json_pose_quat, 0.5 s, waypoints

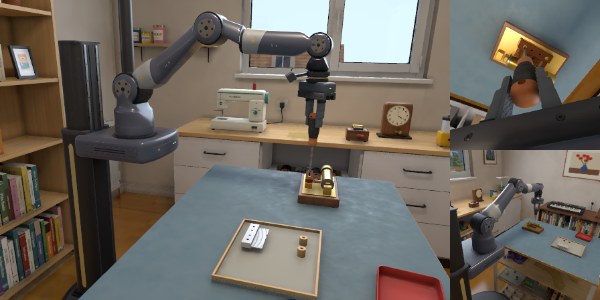R 704 -20 241, 1 1 -100, -74 67 0, 31. Base. Camera 779 -1085 422, -31 92 -26, 95 32 2
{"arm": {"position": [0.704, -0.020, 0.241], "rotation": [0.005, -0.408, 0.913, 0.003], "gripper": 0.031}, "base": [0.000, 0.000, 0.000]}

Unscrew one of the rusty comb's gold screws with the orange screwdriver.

{"arm": {"position": [0.702, -0.019, 0.239], "rotation": [0.005, -0.826, 0.563, -0.003], "gripper": 0.021}}
